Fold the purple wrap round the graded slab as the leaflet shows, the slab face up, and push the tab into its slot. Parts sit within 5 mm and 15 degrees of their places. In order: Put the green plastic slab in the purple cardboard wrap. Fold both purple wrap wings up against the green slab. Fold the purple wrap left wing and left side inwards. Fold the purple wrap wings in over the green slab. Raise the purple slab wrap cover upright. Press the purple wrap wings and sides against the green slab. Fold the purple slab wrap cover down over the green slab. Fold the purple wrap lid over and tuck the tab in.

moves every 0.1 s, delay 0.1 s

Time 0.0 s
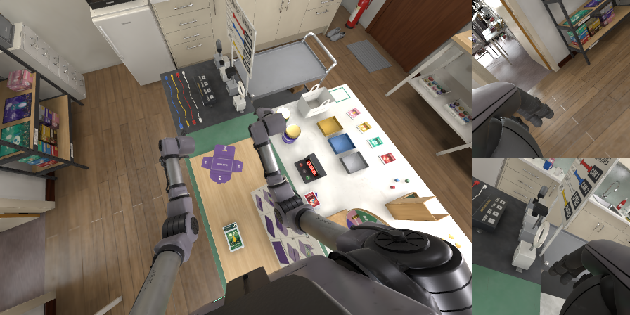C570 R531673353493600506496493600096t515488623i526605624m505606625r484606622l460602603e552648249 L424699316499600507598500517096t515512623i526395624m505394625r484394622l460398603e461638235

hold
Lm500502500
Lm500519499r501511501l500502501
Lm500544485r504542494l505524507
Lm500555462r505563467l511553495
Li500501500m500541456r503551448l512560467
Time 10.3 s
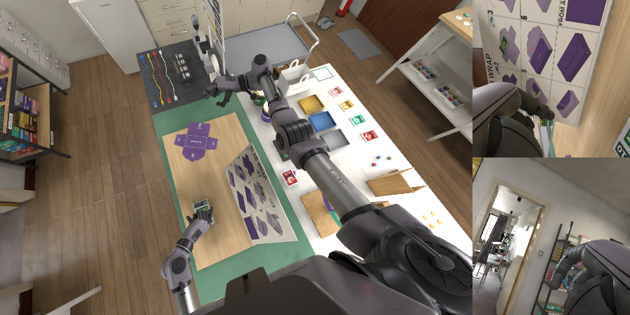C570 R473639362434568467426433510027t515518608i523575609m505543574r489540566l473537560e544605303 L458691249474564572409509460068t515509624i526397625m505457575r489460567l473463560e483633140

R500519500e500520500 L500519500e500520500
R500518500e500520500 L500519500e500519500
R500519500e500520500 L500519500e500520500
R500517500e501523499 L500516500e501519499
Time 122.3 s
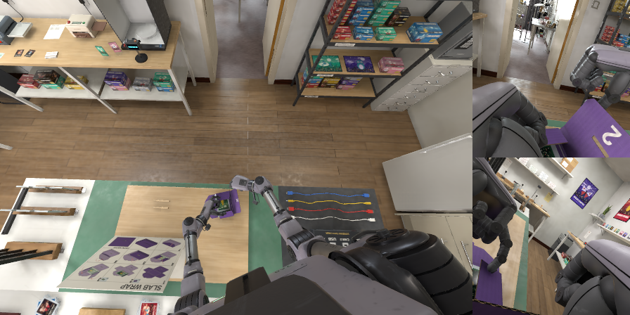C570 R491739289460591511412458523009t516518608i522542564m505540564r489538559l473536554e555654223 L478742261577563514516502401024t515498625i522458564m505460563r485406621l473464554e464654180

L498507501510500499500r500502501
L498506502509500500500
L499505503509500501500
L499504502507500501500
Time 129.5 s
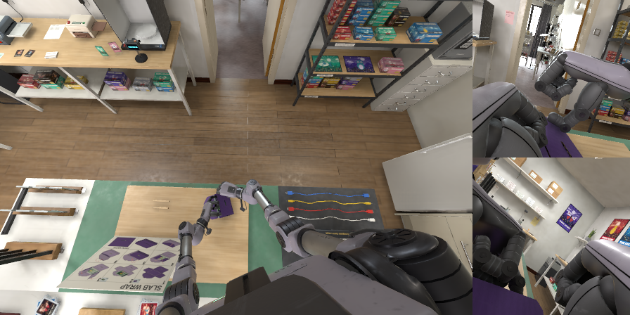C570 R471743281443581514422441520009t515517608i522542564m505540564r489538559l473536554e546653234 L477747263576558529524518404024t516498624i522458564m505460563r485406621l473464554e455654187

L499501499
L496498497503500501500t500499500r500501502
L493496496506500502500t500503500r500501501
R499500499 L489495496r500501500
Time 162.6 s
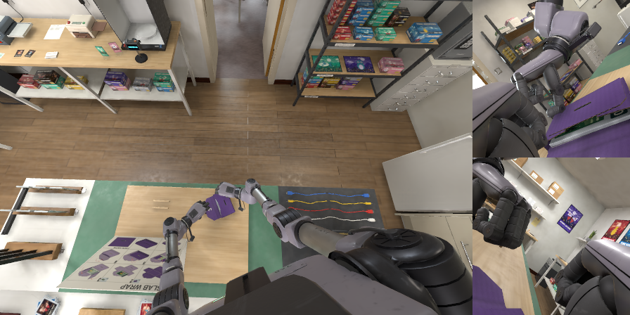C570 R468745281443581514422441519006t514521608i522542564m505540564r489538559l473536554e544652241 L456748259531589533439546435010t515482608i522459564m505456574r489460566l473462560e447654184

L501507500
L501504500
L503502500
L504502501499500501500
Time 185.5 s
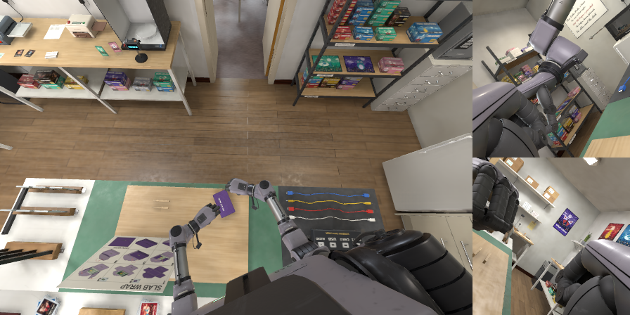C570 R484724282442580514422440519008t515518608i522542564m505540564r489538559l473536554e558653214 L474725254542583536437556446010t515483608i522459564m505456574r489460566l473462560e462651166

hold
hold
hold
hold
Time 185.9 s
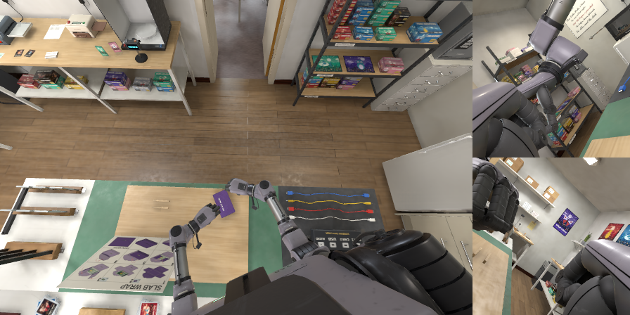C570 R484724282442580514422440519008t515518608i522542564m505540564r489538559l473536554e558653214 L474725254542583536437556446010t515483608i522459564m505456574r489460566l473462560e462651166

done
